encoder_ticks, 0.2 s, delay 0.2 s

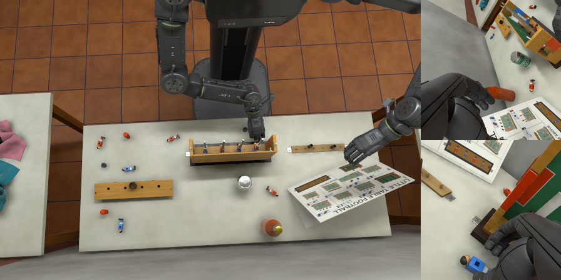R joints 27 12 -92 86 -12 -63 96, 344 77 683, -2 17 -99, 100 10 0, 31, tips 13 17 104, 18 61 105, 3 61 105, -10 60 102, -23 63 92. L joints 103 76 -118 105 114 -39 -69, 503 320 989, 32 9 -94, -26 97 1, 50, tips 12 -8 104, 17 -71 105, 4 -71 105, -10 -71 102, -23 -73 92. Torso joints 771. Base. Camera 649 -140 1946, -21 1 -98, 5 100 0
2353,2186,1006,3023,1917,1333,3143,31,13,17,104,18,61,105,3,61,105,-10,60,102,-23,63,92,3219,2918,708,3237,3340,1610,1268,50,12,-8,104,17,-71,105,4,-71,105,-10,-71,102,-23,-73,92,771,0,0,2048

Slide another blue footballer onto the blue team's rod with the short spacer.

2338,2160,1002,2948,1893,1379,3166,18,13,24,105,18,54,105,3,53,105,-10,52,102,-23,55,92,3218,2917,708,3237,3340,1611,1268,51,13,-7,104,17,-71,105,4,-71,105,-10,-71,102,-23,-72,92,772,0,0,2048
